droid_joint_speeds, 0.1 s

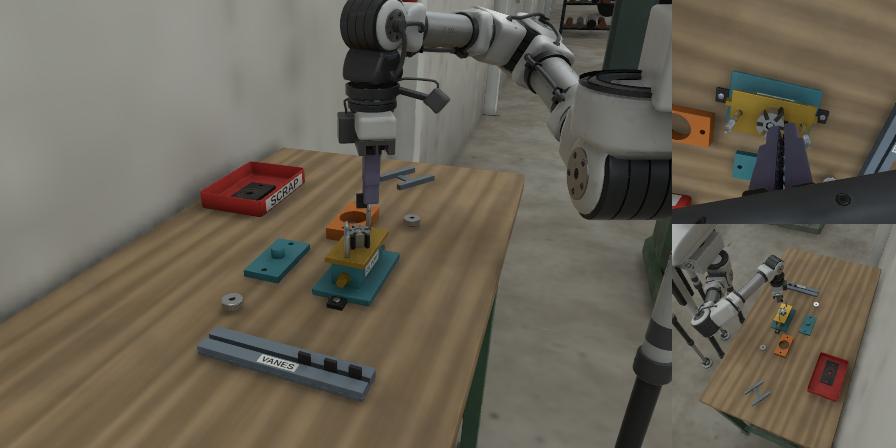R joints 70 103 -66 134 -64 97 43, 548 4 1026, 0 1 -100, -44 90 1, 4. Torso joints 612. Base. Camera 321 667 1316, 35 -83 -43, -92 -38 -2

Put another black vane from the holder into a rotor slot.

[0.21, -0.18, -0.20, 0.13, -0.25, -0.05, -0.28, 1.00, -0.005, 0.000, 0.000, 0.00]
